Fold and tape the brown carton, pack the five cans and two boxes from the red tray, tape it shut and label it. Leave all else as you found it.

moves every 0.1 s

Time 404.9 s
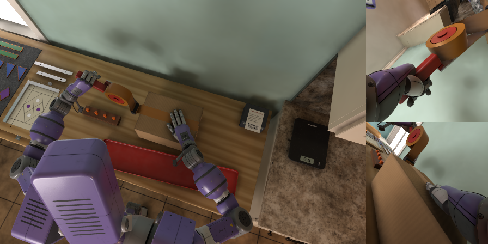C571 R500781341497592539467462587031t556603574i527644596m505654602r482645597e553746240 L405732397537502593433570525000t538426594i520457612m505467574r492476576e349741290

Rt501499502
Rt508497501i499495505m499496504 L501501500498500498500
Rt500500501i499495505m499497503 L503510499498499494500
Rt503499501m499498502 L505521498499497490500
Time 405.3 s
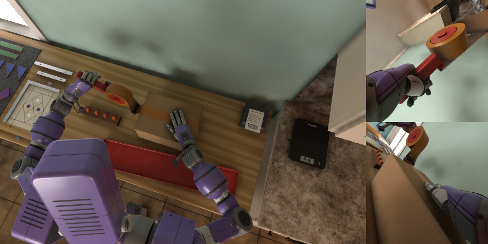C571 R500781341497592539467462587030t558603575i527643597m504653603r482645597e553746240 L405733397536501593435572525000t538426594i520457612m505467574r492476576e351743289

Rt499500501 L506525499498498489500
Rt499500501 L505524500496499489500
Ri499495506m500498501 L502522500496500491500
Rt499500501i499495506m500498501 L501523500497500493500t504482475
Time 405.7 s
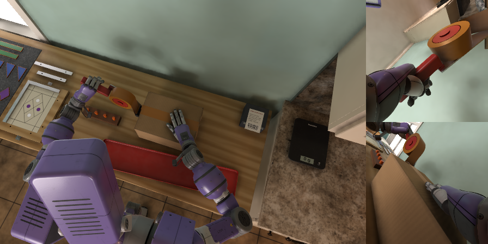C571 R500781341497592539467462586030t557603575i527643597m504653603r482645597e553747240 L406744396535499594443579522000t537426595i520458612m505467573r491474578e357751287

Rm500498500 L500523501497500494500
Ri499495505m500499499 L500522502497500494500r501504494
Rm500500498 L501514501
Rm500498500
